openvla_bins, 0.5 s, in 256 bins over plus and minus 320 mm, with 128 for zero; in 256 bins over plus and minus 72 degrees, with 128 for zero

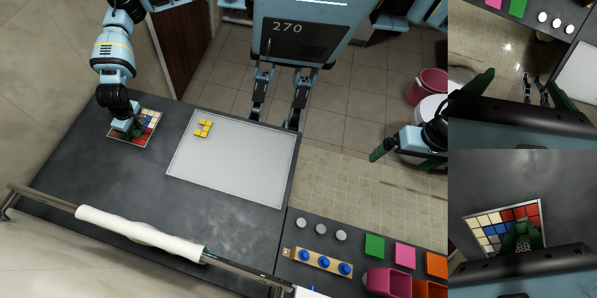R -330 -68 890, 2 44 90, -31 86 -41, 24. L 437 32 586, 2 44 90, -98 -18 12, 110. Base. Camera 803, -2 -44 -90

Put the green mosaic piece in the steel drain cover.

128 129 129 127 128 127 27 128 128 128 128 128 128 255 128 128 128
